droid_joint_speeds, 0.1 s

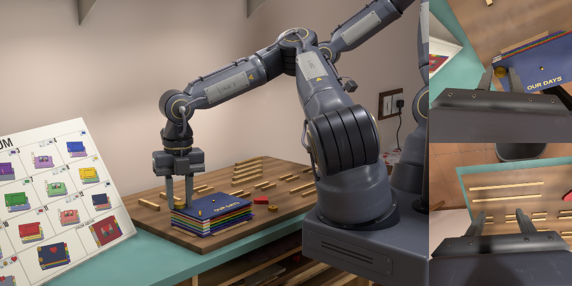R joints 2 19 9 114 -29 53 25, 398 -208 159, 0 0 -100, -1 100 0, 63. L joints -41 79 -92 107 71 70 88, 439 286 78, 0 0 -100, -45 -89 0, 31. Torso joints 581. Base. Camera -524 1078 519, 71 -67 -24, -69 -73 -2

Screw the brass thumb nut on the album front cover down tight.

[0.00, 0.00, 0.00, 0.00, 0.00, 0.00, 0.00, 0.43, -0.03, -0.19, 0.17, -0.01, -0.20, -0.22, -1.26, 1.00, 0.000, 0.000, 0.000, 0.00]
